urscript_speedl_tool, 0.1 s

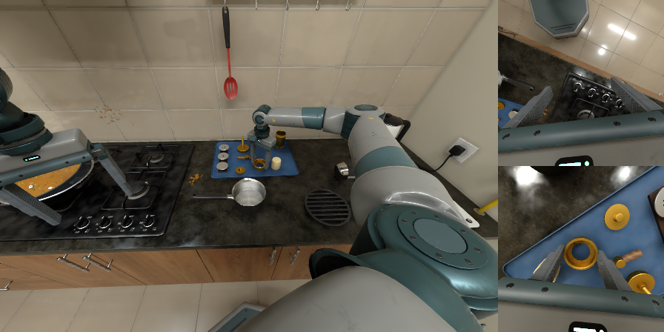R 56 571 627, 0 100 0, -80 0 60, 70. L -357 324 220, 0 100 0, -84 0 -55, 128. Head -33 43. Camera 605, 0 69 73, 100 0 0

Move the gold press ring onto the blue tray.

speedl(in_tool([0.007, -0.003, 0.001, 0.00, 0.00, 0.00]), a=5) # right
rq_move(135) # right
speedl(in_tool([0.000, 0.000, 0.000, 0.00, 0.00, 0.00]), a=5) # left
rq_move(0) # left
set_head([0.00, 0.00])
